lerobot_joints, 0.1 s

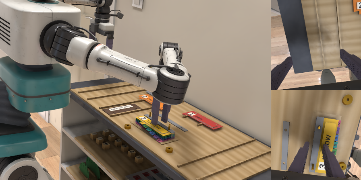R joints 72 60 -74 115 82 -94 -37, 408 -272 851, 0 0 -100, -100 -1 0, 36. L joints 101 45 -90 113 -80 94 -112, 410 179 953, 0 0 -100, 0 -100 0, 128. Torso joints 316. Base. Camera -401 -1131 1399, 58 73 -35, 80 -58 11
{"right_j1.pos": 71.9, "right_j2.pos": 60.4, "right_j3.pos": -74.2, "right_j4.pos": 115.5, "right_j5.pos": 81.9, "right_j6.pos": -93.7, "right_j7.pos": -36.8, "right_grip.pos": 28, "left_j1.pos": 101.2, "left_j2.pos": 45.4, "left_j3.pos": -90.0, "left_j4.pos": 112.6, "left_j5.pos": -79.7, "left_j6.pos": 94.3, "left_j7.pos": -112.4, "left_grip.pos": 100, "t1.pos": 316.1, "forward.pos": 0.0, "left.pos": 0.0, "turn_left.pos": 0.0}

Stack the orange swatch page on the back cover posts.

{"right_j1.pos": 72.1, "right_j2.pos": 60.3, "right_j3.pos": -74.1, "right_j4.pos": 115.5, "right_j5.pos": 82.0, "right_j6.pos": -93.8, "right_j7.pos": -36.7, "right_grip.pos": 28, "left_j1.pos": 101.2, "left_j2.pos": 45.4, "left_j3.pos": -90.0, "left_j4.pos": 112.6, "left_j5.pos": -79.7, "left_j6.pos": 94.3, "left_j7.pos": -112.4, "left_grip.pos": 100, "t1.pos": 316.1, "forward.pos": 0.0, "left.pos": 0.0, "turn_left.pos": 0.0}
